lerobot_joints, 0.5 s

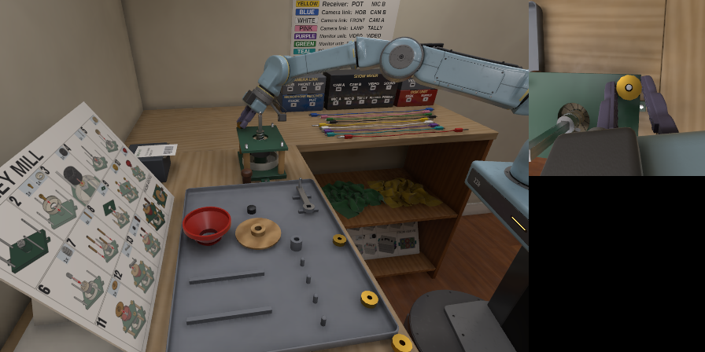R joints 23 73 19 34 -3 55 -68, 854 -168 120, 56 27 -78, 44 -90 0, 27. Torso joints 581. Camera 710 713 451, 8 -86 -50, -100 -9 0
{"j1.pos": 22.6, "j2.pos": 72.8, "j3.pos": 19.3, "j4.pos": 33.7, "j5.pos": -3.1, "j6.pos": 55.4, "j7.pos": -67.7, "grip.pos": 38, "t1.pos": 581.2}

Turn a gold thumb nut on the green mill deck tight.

{"j1.pos": 18.0, "j2.pos": 67.4, "j3.pos": 9.5, "j4.pos": 44.8, "j5.pos": 0.9, "j6.pos": 38.3, "j7.pos": -41.0, "grip.pos": 29, "t1.pos": 581.1}
